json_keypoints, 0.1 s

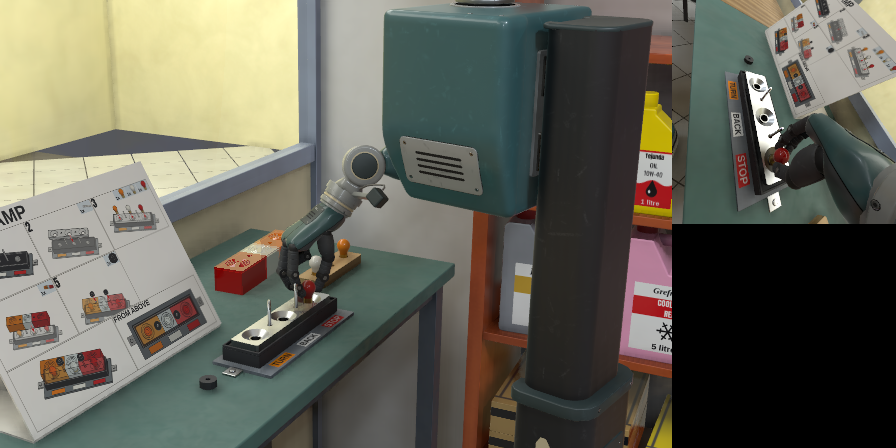R 445 -130 60, 0 0 -100, 47 88 0, 16, tips 15 31 124, 24 62 126, 6 61 125, -10 43 56, -22 42 50. Base. Camera -530 953 636, 61 -73 -30, -76 -65 0
{"arm": {"points": [444.5, -130.0, 180.2, 436.6, -146.0, 60.2, 453.3, -114.6, 60.2], "thumb": [14.5, 30.9, 123.9], "index": [24.2, 61.5, 125.7], "middle": [5.6, 61.5, 125.0], "ring": [-10.0, 43.3, 55.7], "little": [-22.1, 41.9, 50.4]}, "base": [0.0, 0.0, 0.000]}

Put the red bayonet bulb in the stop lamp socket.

{"arm": {"points": [445.4, -130.9, 175.7, 441.0, -140.5, 55.8, 450.7, -122.1, 55.7], "thumb": [16.7, 49.2, 117.8], "index": [21.9, 49.9, 121.7], "middle": [5.4, 52.5, 121.2], "ring": [-10.1, 43.6, 55.6], "little": [-21.7, 41.9, 50.4]}}
